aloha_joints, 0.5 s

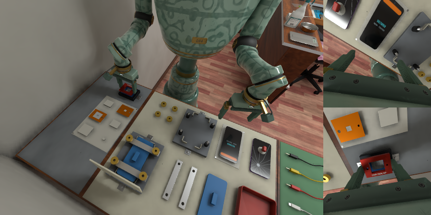R joints -22 0 12 119 45 -118 52, 218 -301 50, 1 0 -100, -38 -92 -1, 69. L joints 8 -5 -8 101 49 -139 60, 373 174 104, 0 0 -100, 0 -100 0, 110. Torso joints 524. Base. Camera 709 -128 602, -58 0 -82, -7 100 5
[0.139, -0.091, -0.132, 1.765, 0.852, -2.429, 1.048, 1.00, -0.384, 0.005, 0.202, 2.079, 0.783, -2.059, 0.914, 0.63, 0.524, 0.000, 0.000, 0.000]

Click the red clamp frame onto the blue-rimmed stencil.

[0.140, -0.091, -0.132, 1.765, 0.852, -2.429, 1.048, 1.00, -0.404, 0.018, 0.182, 2.040, 0.746, -1.974, 0.889, 0.54, 0.524, 0.000, 0.000, 0.000]
